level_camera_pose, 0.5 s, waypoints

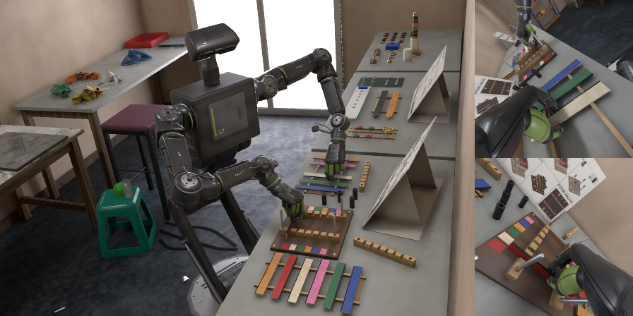R 73 996 1458, -1 99 -14, 93 -5 -36, 0, tips 15 39 124, 24 53 125, 6 54 125, -10 43 56, -22 42 51. L 260 1033 1785, 0 100 -1, 41 0 91, 25, tips 15 -26 124, 24 -66 125, 6 -65 125, -10 -40 63, -21 -39 57. Base. Camera 1051, -6 45 89, 99 13 0
R518749614499599486593495464000t500500500i500500500m500500500r500500500l500500500 L565758696500600499541500591025t500500500i500500500m500500500r500500500l500500500 B500500500

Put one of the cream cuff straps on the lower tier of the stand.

R518749615499599487593496463001t501500500i500499500m500499500l501499501 L565753696500600501540499592010t500496499i500501500m500502499r500499498l501499499 B500500499
